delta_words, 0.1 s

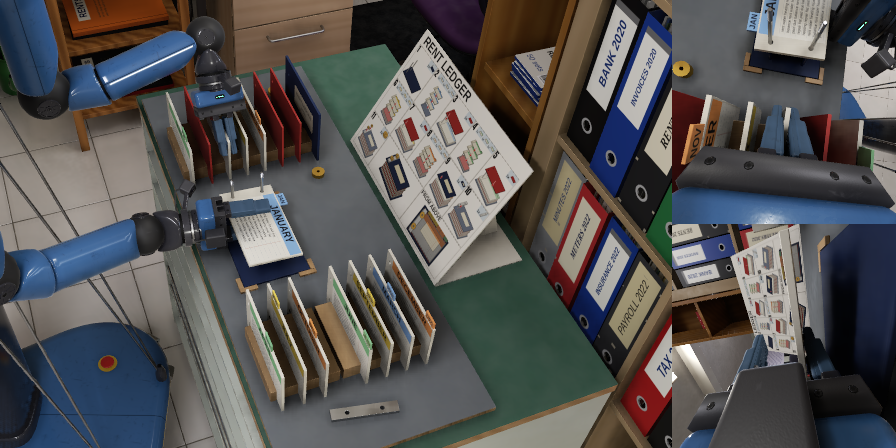R -77 1226 1082, 97 0 23, 0 100 0, 49. L -158 1219 1256, 20 83 -51, -93 -1 -37, 9. Base. Camera 1309, 4 75 66, 100 -5 0

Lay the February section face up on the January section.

R right 1 down 10 open 15 L right 0 tipaway 0 close 9 B500500500
